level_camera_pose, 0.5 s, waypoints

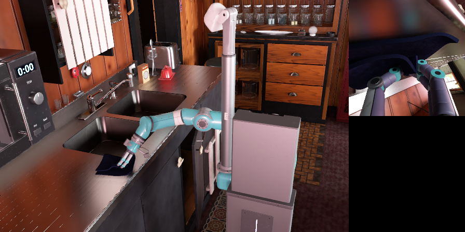R -313 909 1344, -62 69 -38, 23 -31 -92, 1, tips 0 -7 120, 10 8 122, -10 8 122. Camera 1839, -3 45 89, 100 7 0
R422727586438569462523469408001t500500500i500500500m500500500

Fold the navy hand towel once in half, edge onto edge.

R422722587434568467524478405000t500510496i500492497m500492497
